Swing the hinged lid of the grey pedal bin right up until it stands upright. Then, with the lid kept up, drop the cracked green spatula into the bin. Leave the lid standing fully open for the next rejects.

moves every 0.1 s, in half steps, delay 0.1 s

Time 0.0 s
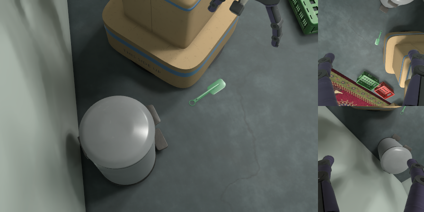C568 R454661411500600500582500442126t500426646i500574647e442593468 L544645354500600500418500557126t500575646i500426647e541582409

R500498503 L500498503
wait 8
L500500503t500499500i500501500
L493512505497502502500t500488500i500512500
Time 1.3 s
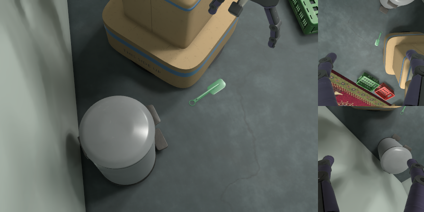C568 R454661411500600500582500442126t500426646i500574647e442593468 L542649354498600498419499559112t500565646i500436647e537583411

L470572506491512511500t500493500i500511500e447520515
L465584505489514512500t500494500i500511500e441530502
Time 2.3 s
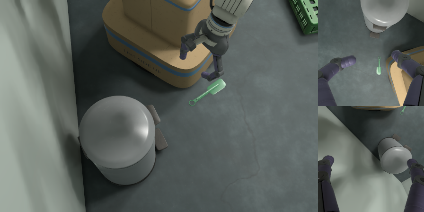C568 R454661411500600500582500442126t500426646i500574647e442593468 L521698355470594482439496579055t500542643i500471631e516601403

L457594505487514516500t500488487i500506499
L457596505485516518500t500490490i500506499
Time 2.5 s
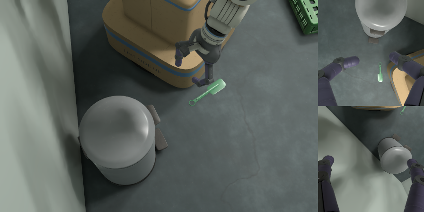C568 R454661411500600500582500442126t500426646i500574647e442593468 L517709355464591479444497583043t500535636i500476631e514608397

L459592504485516518500t500492494i500505500e498582441
L460588506487514516500t500495498e502580447
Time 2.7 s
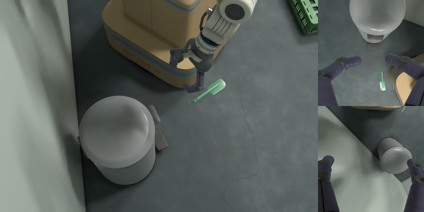C568 R454661411500600500582500442126t500426646i500574647e442593468 L512719355458588477449498586034t500529630i500478630e514616391

L465578505489512515500t500495500
L471562503491510511500t500495500
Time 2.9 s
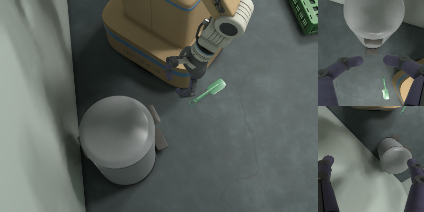C568 R454661411500600500582500442126t500426646i500574647e442593468 L508728355452585476454499589029t500526630i500480631e514624386

L478544503494506509500i500502499
L488520504496502505500t500494498i500507497e492534496
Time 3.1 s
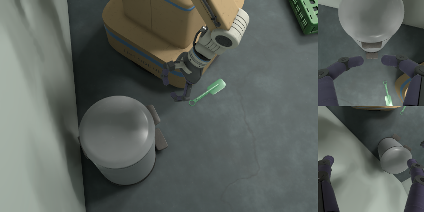C568 R454661411500600500582500442126t500426646i500574647e442593468 L506733356449583475456500590026t500523630i500481630e514630384

L496504501t500499500i500502500
Lt500496499i500506498
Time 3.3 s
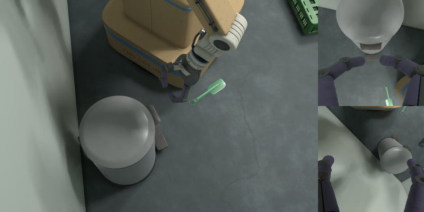C568 R454661411500600500582500442126t500426646i500574647e442592468 L505734356449582475456500590019t500521629i500485629e513632384

Lt500499501i500496501
Li500496501
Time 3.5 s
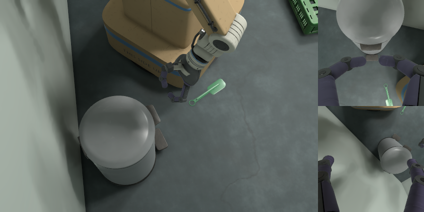C568 R454661411500600500582500442126t500426646i500574647e442593468 L505734355449582475456500590017t500519629i500486629e513632384

hold
L500494503
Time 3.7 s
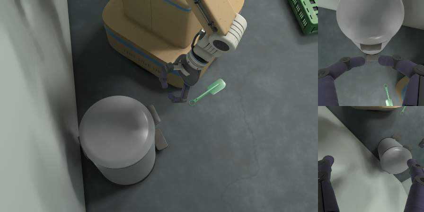C568 R454661411500600500582500442126t500426646i500574647e442593468 L505734355449582475456500590021t500519630i500482630e513632384

hold
L500494503
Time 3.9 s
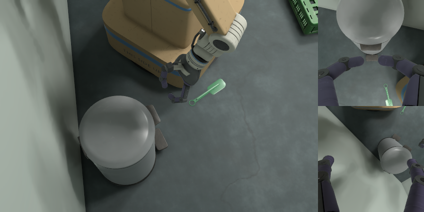C568 R454661411500600500582500442126t500426646i500574647e442593468 L505734356449582475456500590022t500520630i500481630e513632384

hold
hold
hold
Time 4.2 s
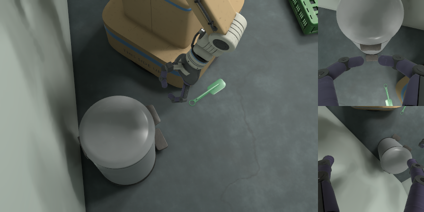C568 R454661411500600500582500442126t500426646i500574647e442593468 L505734356449582475456500590022t500520630i500481630e513632385

R500504503 L501502502e491516504
R500516503e495528486 L502516503e478546510
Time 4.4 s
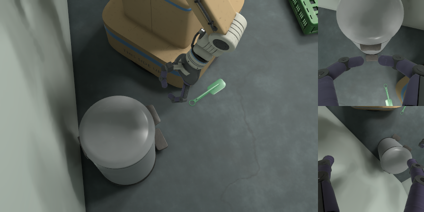C568 R454662411500600500582500442126t500426646i500574647e442593468 L505734355449582475456500590022t500520630i500481630e513632385

R500534503e490550478 L501534504e468574513
R498548501502500499500e484562477 L500546503e466592511
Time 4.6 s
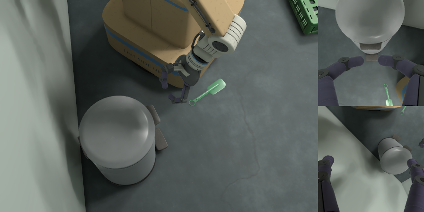C568 R454665411500600500582500442126t500426646i500574647e440598466 L505738356449582475456500590022t500520630i500481630e509640386

R500554503e479560480 L501552502500500500500e471598511
R500548503e481550487 L501546502e479584505
